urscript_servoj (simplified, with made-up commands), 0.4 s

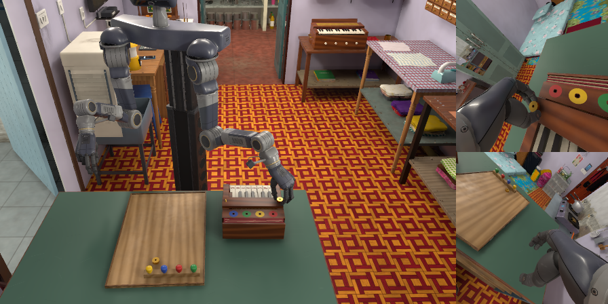R joints -34 10 32 114 12 -89 -26, 439 -118 998, 0 0 -100, 86 50 0, 64, tips 15 7 125, 24 86 125, 6 86 125, -10 40 66, -22 39 59. L joints 62 15 6 93 -3 -71 2, 272 620 937, 1 -1 -100, -35 -94 0, 19, tips 17 -30 124, 23 -64 125, 6 -64 125, -10 -40 62, -21 -40 56. Torso joints 709. Base. Camera 1336 857 1890, -76 -32 -56, -39 92 0
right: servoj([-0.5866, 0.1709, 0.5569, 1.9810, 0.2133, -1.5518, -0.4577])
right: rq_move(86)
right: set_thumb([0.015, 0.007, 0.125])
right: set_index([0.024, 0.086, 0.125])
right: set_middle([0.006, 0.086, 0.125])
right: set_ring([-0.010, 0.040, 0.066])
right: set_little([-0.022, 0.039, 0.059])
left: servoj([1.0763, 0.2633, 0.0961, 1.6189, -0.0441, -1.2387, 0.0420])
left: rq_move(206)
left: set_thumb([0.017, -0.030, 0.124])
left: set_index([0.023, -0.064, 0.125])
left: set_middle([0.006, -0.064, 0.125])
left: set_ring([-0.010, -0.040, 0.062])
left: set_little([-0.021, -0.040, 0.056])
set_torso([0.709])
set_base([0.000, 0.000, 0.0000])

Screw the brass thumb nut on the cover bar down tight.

right: rq_move(85)
right: set_thumb([0.015, 0.008, 0.125])
right: set_ring([-0.010, 0.040, 0.065])
right: set_little([-0.021, 0.039, 0.059])
left: servoj([1.1389, 0.2832, 0.1074, 1.5963, 0.1364, -1.2598, -0.2595])
left: rq_move(249)
left: set_thumb([0.015, -0.048, 0.118])
left: set_index([0.022, -0.056, 0.123])
left: set_middle([0.006, -0.055, 0.122])
left: set_ring([-0.010, -0.041, 0.060])
left: set_little([-0.021, -0.041, 0.054])
set_base([0.000, 0.000, -0.0001])
